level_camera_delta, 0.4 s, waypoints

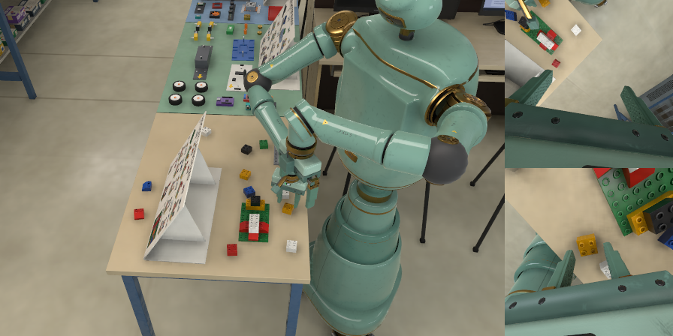R 123 1165 1029, -1 100 1, -93 -1 37, 47. L 113 838 787, 0 100 0, 47 0 -88, 110. Base. Camera 1213, 0 70 71, 100 0 0

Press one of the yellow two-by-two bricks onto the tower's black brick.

R502529501500501499500 L500500500 B500500500
